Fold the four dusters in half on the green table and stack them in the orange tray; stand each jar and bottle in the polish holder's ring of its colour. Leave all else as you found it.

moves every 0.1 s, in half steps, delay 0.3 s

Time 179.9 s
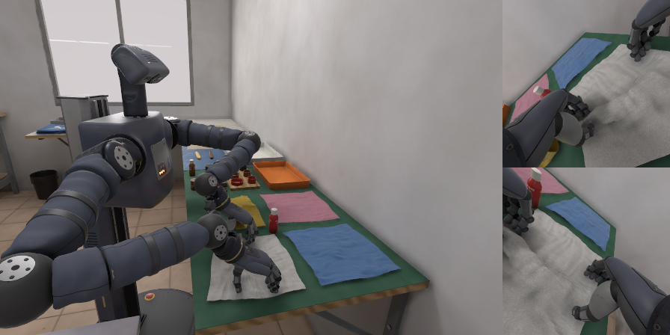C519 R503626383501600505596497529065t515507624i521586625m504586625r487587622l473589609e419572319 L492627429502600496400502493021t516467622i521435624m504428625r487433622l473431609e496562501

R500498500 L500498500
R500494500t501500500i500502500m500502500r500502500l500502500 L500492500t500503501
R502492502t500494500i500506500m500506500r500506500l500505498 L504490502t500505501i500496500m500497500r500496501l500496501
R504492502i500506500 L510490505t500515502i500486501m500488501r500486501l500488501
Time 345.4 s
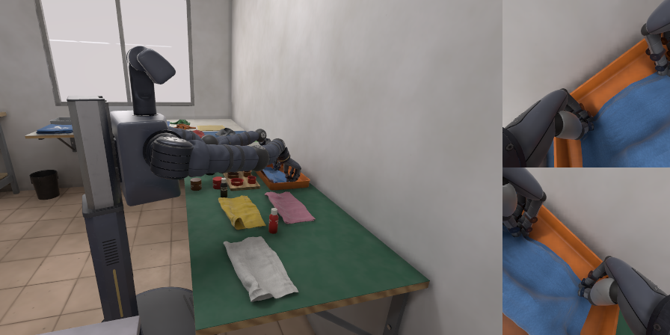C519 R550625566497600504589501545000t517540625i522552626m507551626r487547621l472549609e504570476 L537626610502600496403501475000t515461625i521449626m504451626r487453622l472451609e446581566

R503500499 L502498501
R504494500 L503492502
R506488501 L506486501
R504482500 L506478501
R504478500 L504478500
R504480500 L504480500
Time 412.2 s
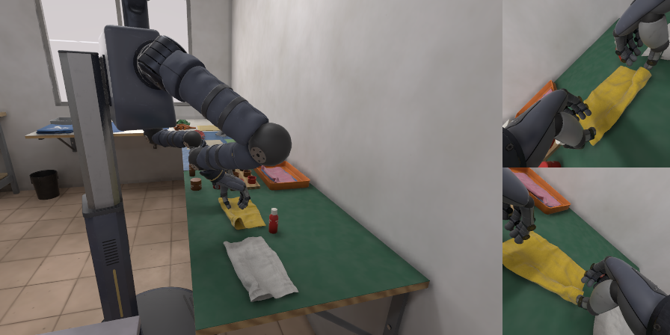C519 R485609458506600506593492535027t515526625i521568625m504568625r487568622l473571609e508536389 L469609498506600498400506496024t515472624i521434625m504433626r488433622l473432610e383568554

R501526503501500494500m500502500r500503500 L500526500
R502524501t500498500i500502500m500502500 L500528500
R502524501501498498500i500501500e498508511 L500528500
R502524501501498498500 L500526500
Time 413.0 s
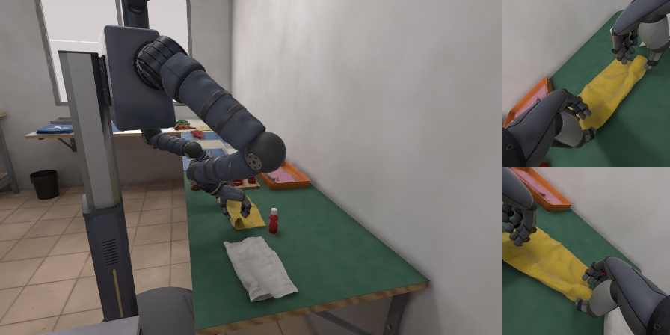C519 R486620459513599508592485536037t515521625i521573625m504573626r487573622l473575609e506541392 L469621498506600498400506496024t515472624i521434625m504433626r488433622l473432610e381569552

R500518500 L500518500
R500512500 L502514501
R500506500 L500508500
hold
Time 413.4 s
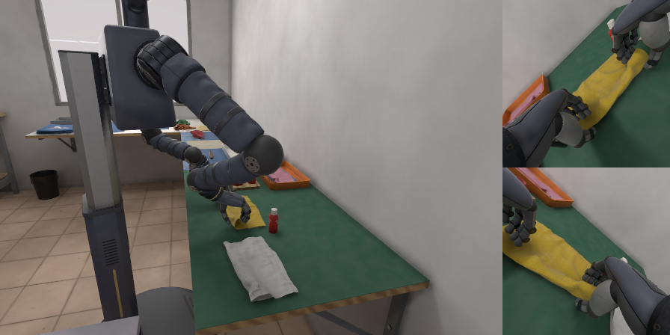C519 R486624459513599508592485536037t515521625i521573625m504573626r487573622l473575609e505543393 L469626498506600497400506496024t515472624i521434625m504433626r488433622l473432610e381569552

hold
R500502500t500505500i500496500m500495500r500496500l500496500 Lt500496500i500504500m500505500r500504500l500505500
Rt500506500i500495500r500495500 L500502500t500495500i500505500r500505500
R499502502i500495500m500494500r500495500l500495500 Li500505500m500506500r500505500l500505500
Rt500505500i500495500m500494500r500495500l500495500 Lt500495500i500505500m500506500r500505500l500506500
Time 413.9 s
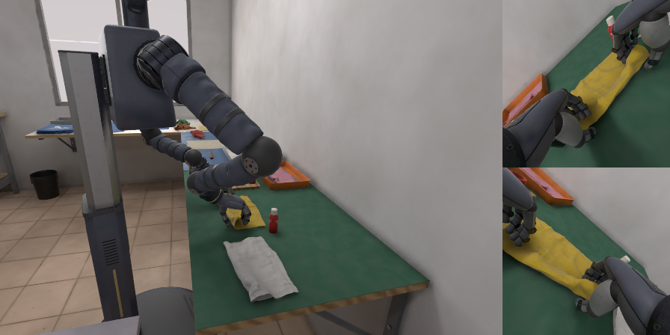C519 R486625459513599508592485536037t515521625i521573625m504573626r487573622l473575609e505544393 L469627498506600498400506496024t515472624i521434625m504434626r488433622l473432610e381569552

Rt500505500i500495500m500494500r500495500l500495500 Lt500495500i500505500m500506500r500505500l500506500
Ri500495500m500494500r500495500l500495500 Lt500494500i500505500m500506500r500505500l500506500
Rt500504500i500495500m500494500r500495500l500495500 Lt500493500i500506500m500506500r500505500l500506500
Rt500505500i500495500m500494500r500495500l500495500 Lt500491499i500506500m500506499r500505500l500506500
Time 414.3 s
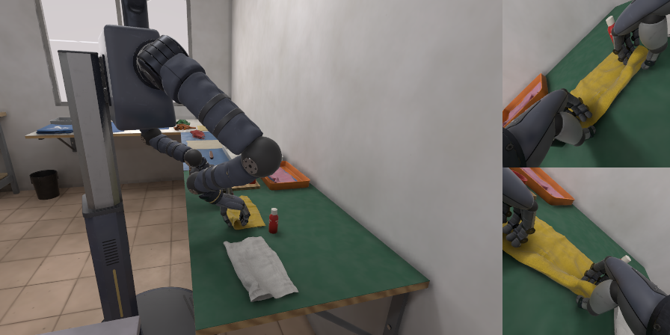C519 R486626459513599508592485536023t515528625i521566625m504565626r487567622l473569609e505544393 L469627498506600497400506496014t515469625i521440626m504441626r488440622l472439610e381569552

R503498499i500495500m500494500r500495500l500495500 L501500503t500491499i500506499m500506499r500505500l500506500
R503492499t500505500i500494500m500494500r500495500l500495500 L502494501t500492499i500507499m500506499r500506500l500506499
R502488501t500505500i500494500m500494500r500495500l500495500 L502488501t500492499i500506498m500506499r500506500
R503484502t500505500i500494500m500494500r500495500l500495500 L503480502t500493500i500505499m500504500r500505500
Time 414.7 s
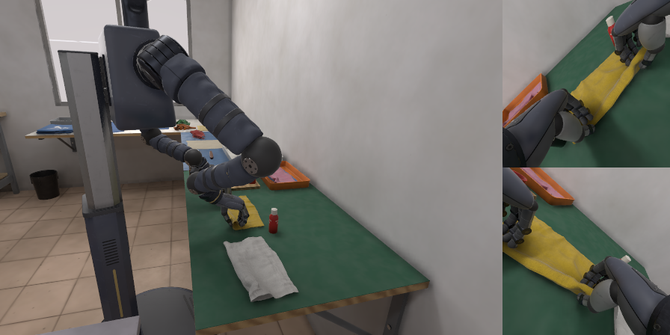C519 R486626459513599508592485536011t515533625i521560626m504558626r487561622l472563609e505544393 L469626498506600497400506496002t515464625i521446626m504447626r488446622l472446610e381569552

R504480500t500505500i500494500m500494500r500494500l500495500 L505476503t500494499
R504480500t500506499i500494499m500494499r500494500l500494500e508490498 L506476501t501488495i499506498m500503498
R504482500t500508499i500493498r500494500l500494500e509490501 L507476500t504468486i497517492m501509495
R504484500t501514496i499492497m501495497r500495500l500495500 L506480501t506455475i496525487m501513492
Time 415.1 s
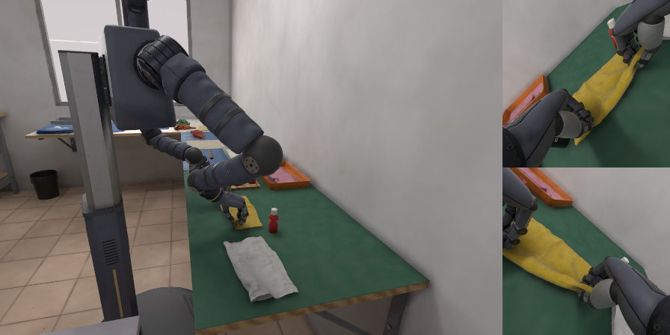C519 R487622459513599508592485536000t515537625i521554626m504551627r487554622l472556609e505542392 L470623499506600498400506496000t514459626i522449626m504452626r488453622l472451609e382569552

R503486499t503531487i498483493m501490495 L504484500t501497499i499500499m500498499r500496500l500497500
Rt506545474i497475487m502486491 L503492499t501503500i498499500m499498499l501496500
Rt506547471i497473486m502486492
Lt503481491i498513495m500505497
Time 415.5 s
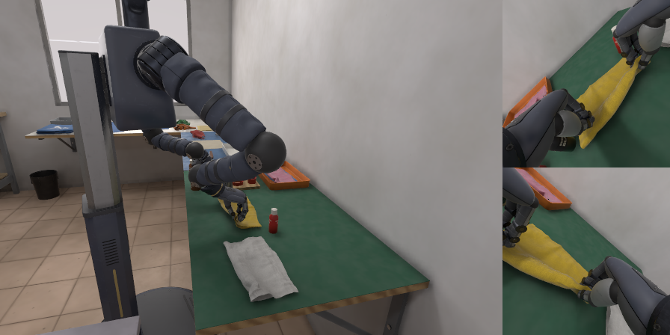C519 R488618459513599508592485536000t516538626i521552626m504549626r487547622l472549610e507540391 L471618499506600498400506496000t514453624i523449626m505451626r488452622l472451609e383569553

Lt504474488i498516493m501507497
Ri496472485 Lt503480492i498513495m501505498
Lt502492496i500507497m500502499
R500498500 Lt501500499i501503499m499500500
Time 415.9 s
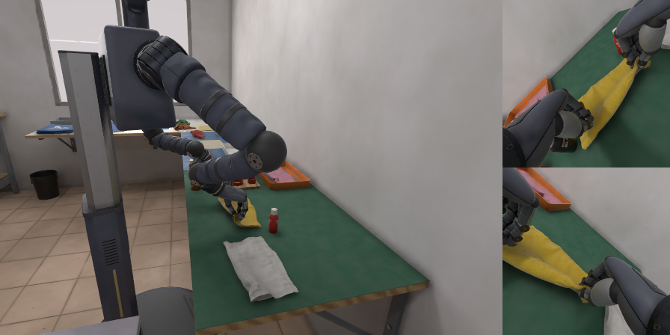C519 R488618459513599508592485536000t516540625i522552626m503547625r487547622l472549609e507540391 L472618499506600498400506496000t514454623i521448626m504450625r488449622l473447609e383569553

Lt501503500i501502500m499499500
Lt501500499
Li500502499m501500500
Li500502499
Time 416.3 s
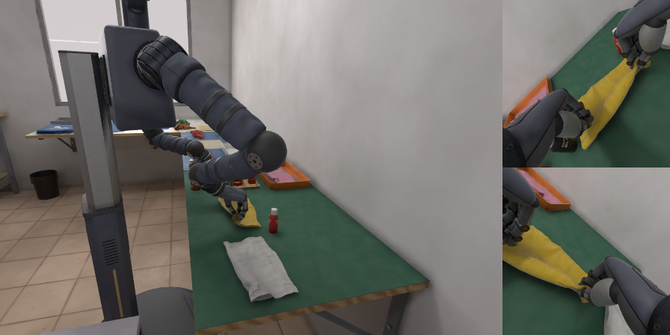C519 R488618459513599508592485536000t516540625i522552626m503546625r487547622l472549609e507540391 L472618499506600498400506496000t514455623i522448626m503450625r488449622l473447609e383569553

Lt501499499i500500499m500499500r500499500l499499501
Lt500506501i501491502m500493501r499493500l499493501
Lt500516501i502483502m499485501r500486500l500489501
Lt501520500i502477502m500482500r500482500l500482500
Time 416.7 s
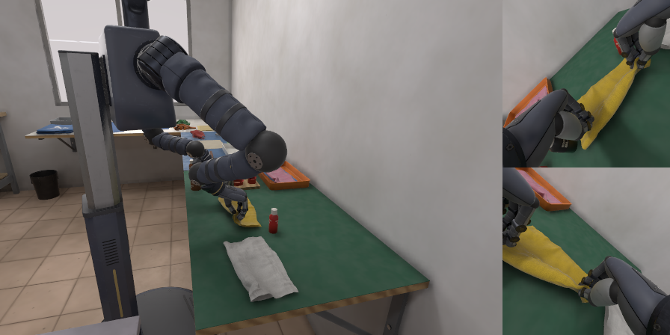C519 R488618459513599508592485536000t516540625i522552626m503546625r487547622l472549609e507540391 L472618499506600498400506496000t514458623i522450625m504449625r488449622l473447609e383569553

Lt501515500i500483500r501488500l500487499
Li499491499r500493500l501492499
Li498499498l500497500
hold
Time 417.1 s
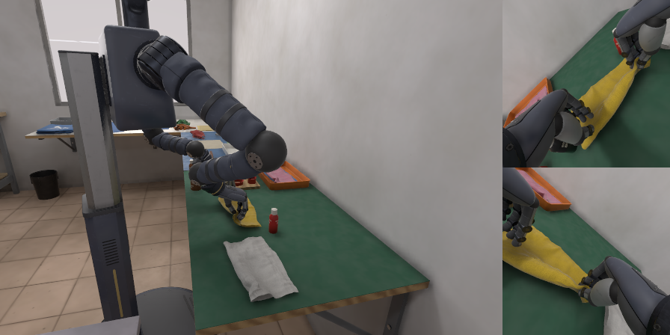C519 R488618459513599508592485536000t516540625i522552626m503546625r487547622l472549609e507540391 L472618499506600498400506496030t514475624i523431627m503432626r488432622l472431610e383569553

Lt500499500l500499500
hold
Lt501499501i500501500
hold
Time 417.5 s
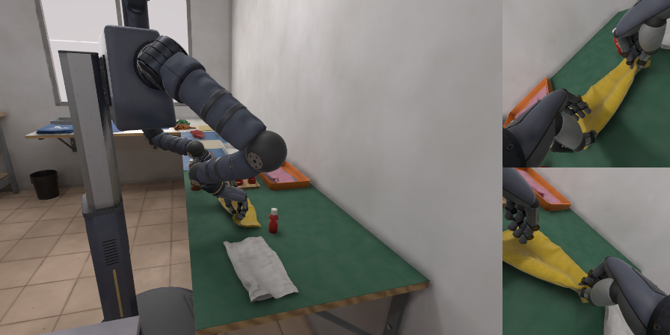C519 R488618459513599508592485536000t516540625i522552626m503546625r487547622l472549609e507540391 L472618499506600498400506496032t515477624i521430625m503430625r487430622l473428609e383569553

hold
L497500501
L497504501
L497506501
L496508500
L496512500
L498514499
